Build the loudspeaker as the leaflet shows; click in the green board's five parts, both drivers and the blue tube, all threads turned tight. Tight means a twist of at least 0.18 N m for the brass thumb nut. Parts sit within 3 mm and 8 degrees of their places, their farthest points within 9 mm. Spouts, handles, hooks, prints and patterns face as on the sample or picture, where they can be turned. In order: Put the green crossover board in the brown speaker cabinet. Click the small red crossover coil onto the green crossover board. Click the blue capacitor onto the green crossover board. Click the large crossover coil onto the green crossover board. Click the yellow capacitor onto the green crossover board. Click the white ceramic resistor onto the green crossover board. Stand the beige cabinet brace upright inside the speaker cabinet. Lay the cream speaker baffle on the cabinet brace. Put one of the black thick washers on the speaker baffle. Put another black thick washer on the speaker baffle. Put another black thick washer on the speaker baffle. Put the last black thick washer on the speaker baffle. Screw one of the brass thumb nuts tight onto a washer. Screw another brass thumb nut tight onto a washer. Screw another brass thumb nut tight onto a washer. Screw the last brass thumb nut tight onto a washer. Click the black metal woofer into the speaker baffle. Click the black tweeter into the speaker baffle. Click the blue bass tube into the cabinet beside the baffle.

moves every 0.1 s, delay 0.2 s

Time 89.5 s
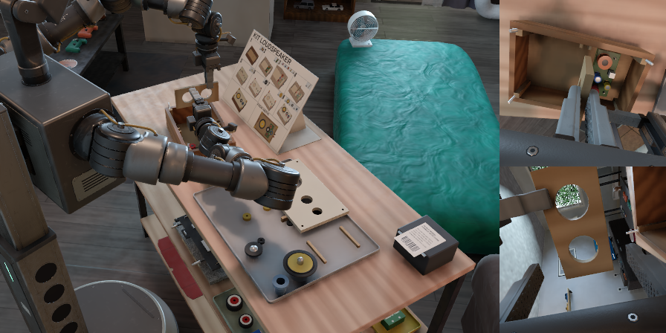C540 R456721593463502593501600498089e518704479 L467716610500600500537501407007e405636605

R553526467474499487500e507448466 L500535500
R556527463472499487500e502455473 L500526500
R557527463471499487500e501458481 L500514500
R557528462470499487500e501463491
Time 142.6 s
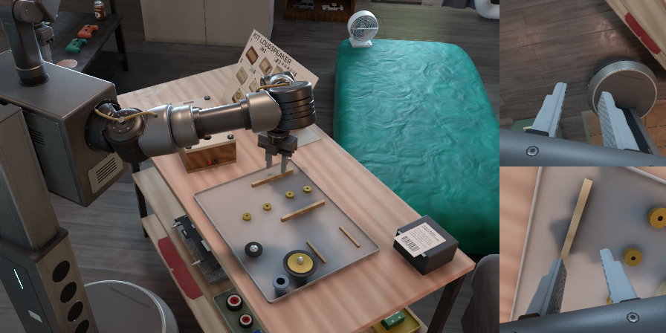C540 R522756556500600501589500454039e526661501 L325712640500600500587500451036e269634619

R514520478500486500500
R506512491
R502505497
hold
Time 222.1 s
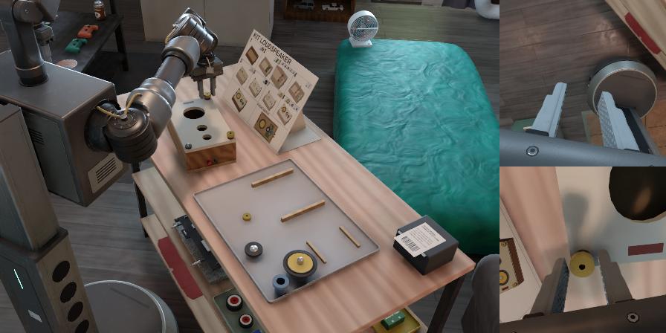C540 R462745643500600500412500452033e459661580 L325712640500600500587500451036e269633619

R500499500500438500500e500500500
R500499500500438500500e500500500
R500500500500438500500e500500500
R500500500500437500500e500500500
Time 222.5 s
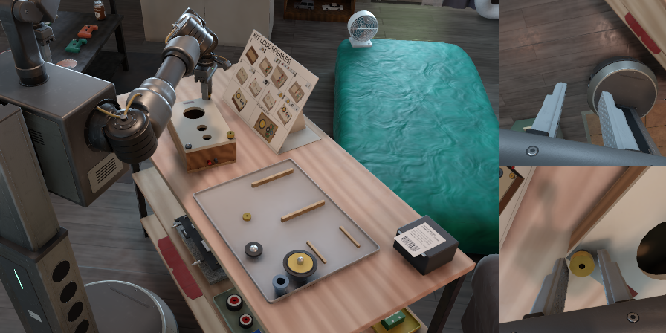C540 R462745643500600500486500401033e459661580 L325712640500600500587500451036e269634619

R500500500500438500500e500500500
R500500500500438500500e500500500
R500500500500438500500e500500500
R501500500500438500500e502498499
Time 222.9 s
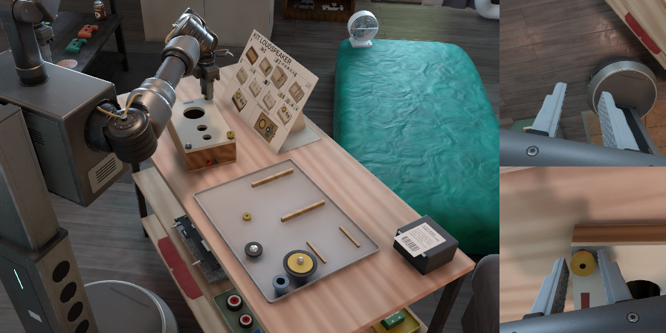C540 R462745643500600500564500423033e459661580 L325712640500600500587500451036e269634619

R501500500500438500500e501501500
R501500499500438500500e501501500
R500500500500438500500e501501500
R500500500500438500500e500500500
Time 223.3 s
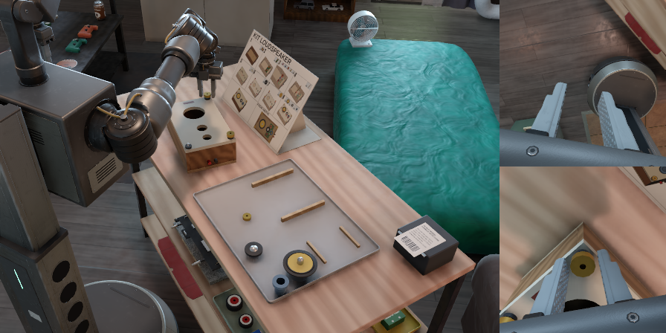C540 R462745643500600500599500486033e459661580 L325712640500600500587500451036e269634619

R500499500500438500500e500500500
R500499500500438500500e500500500
R500500500500437500500
R500500500500439500500e499493499
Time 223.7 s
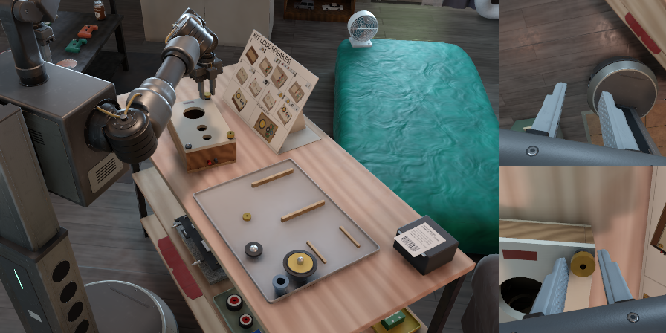C540 R462745643500600500570500571033e459661580 L325712640500600500587500451036e269634619

R500500499500447500500
R500500499500458500492
R500500499500475500500
hold
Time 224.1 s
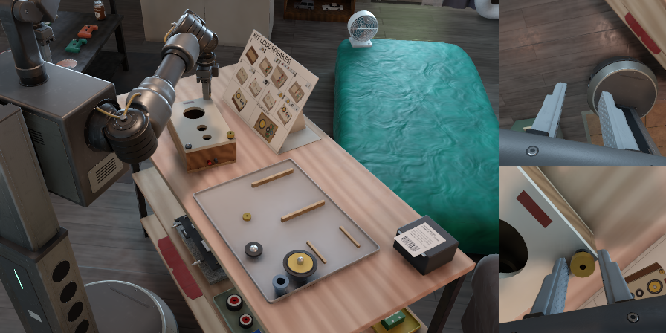C540 R462745643500600500501500600033e459659580 L325712640500600500587500451036e269634619

hold
R500500500500500500492
hold
R500500500500500500492
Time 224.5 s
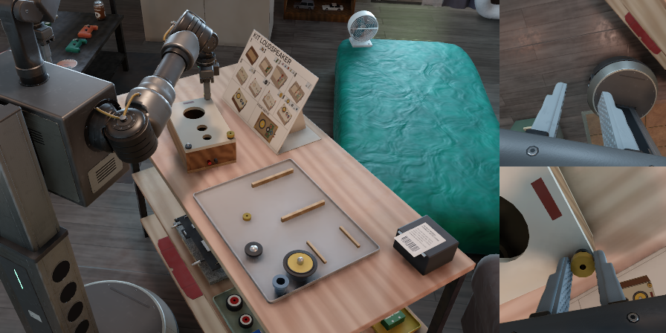C540 R462745643500600500486500599025e459657579 L325712640500600500587500451036e269634619

hold
hold
R500500500500523500500
R500500500500546500500
R500500500500561500500
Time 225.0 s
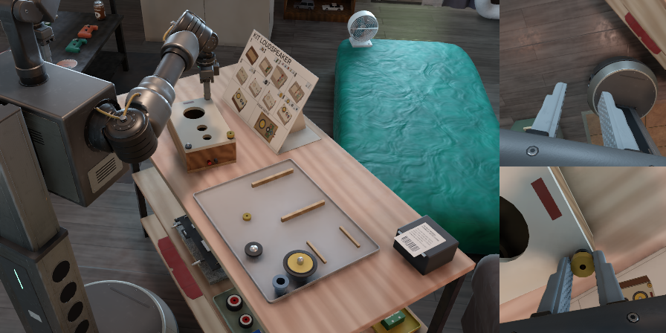C540 R462745643500600500487500599024e459657579 L325712640500600500587500451036e269634619

R500500500500562500500
R500500500500562500500
R500500499500562500500
R500500499500562500500e501505501
